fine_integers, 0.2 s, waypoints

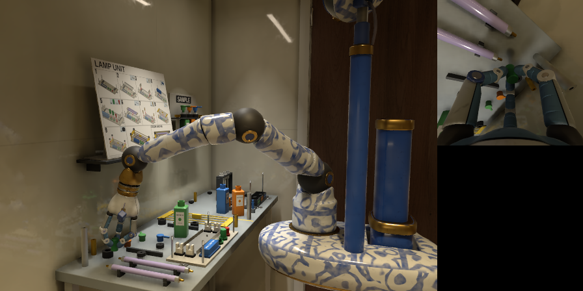R 583 336 67, 25 5 -97, 97 2 25, 14, tips 0 -13 146, 15 8 145, -14 8 146. Base. Camera -36 1140 430, 35 -93 -8, -94 -35 0
58310,33644,6686,20788,21362,3084,1422,0,-1265,14574,1454,796,14513,-1375,839,14568,0,0,0

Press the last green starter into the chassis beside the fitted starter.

54551,29901,7653,19729,22545,2914,1251,0,1135,13074,-1546,-804,12313,1625,-861,12168,5,3,0
